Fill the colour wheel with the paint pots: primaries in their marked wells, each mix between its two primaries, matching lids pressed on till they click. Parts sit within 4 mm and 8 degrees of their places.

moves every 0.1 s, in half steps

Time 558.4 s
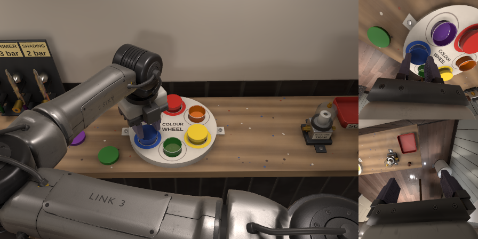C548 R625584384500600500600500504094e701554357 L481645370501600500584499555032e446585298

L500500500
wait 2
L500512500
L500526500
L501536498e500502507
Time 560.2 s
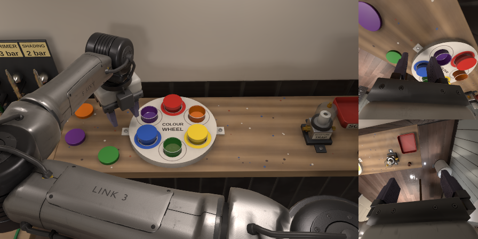C548 R626584384500600500600500504094e701554357 L464644381500600500584500555049e447585302

L399500560
L402502559
L407508555e521498560
L426520544
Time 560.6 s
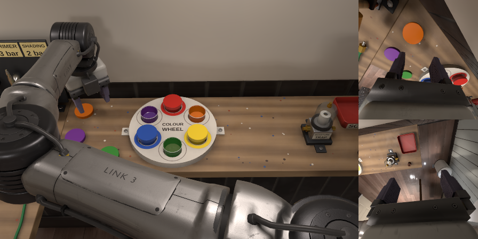C548 R625584384500600500600500504094e701554357 L444645392501600500584499555056e450585312

L448530531
L474536515
L494532506
L500526500
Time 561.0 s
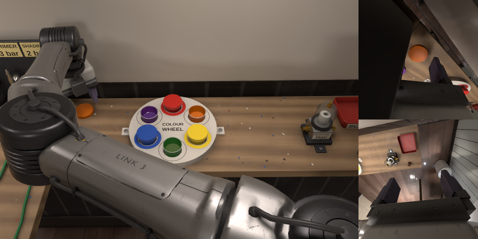C548 R625584384500600500600500504094e701554357 L437651397500600500584500555056e453588318

L502520501
hold
hold
L500500500
hold
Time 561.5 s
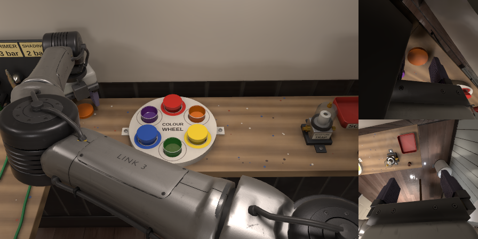C548 R625584384500600500600500504094e701554357 L437653397500600500584500555056e454588319

L500504500
L500516500
L500528500
L498524499
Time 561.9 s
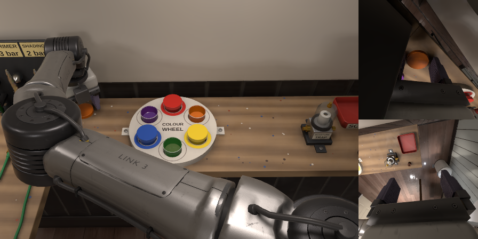C548 R625584384500600500600500504094e701554357 L437657397500600500584500555056e454590319

hold
hold
L500498500500500500490
hold
hold
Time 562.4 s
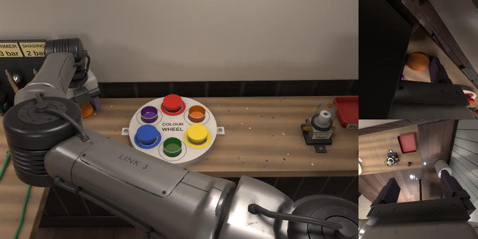C548 R625584384500600500600500504094e701554357 L437658397500600500584500555056e454590320

hold
hold
hold
hold
hold
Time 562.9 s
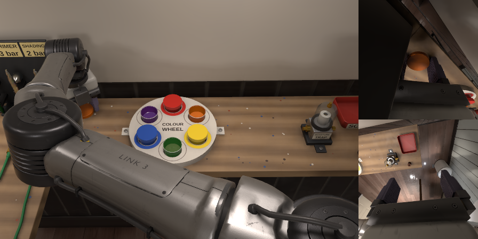C548 R625584384500600500600500504094e701554357 L437658397500600500584500555048e454590320

L500482500
L502462501
L512442500
L528436496502500501500
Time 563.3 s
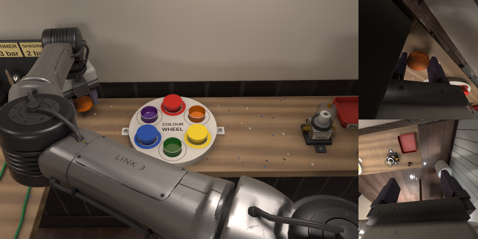C548 R625584384500600500600500504094e701554357 L438649397500600501584500555048e453588318

L559448492503500502500
L585470489502500504500
L603488486503500502500
L611496484503500502500
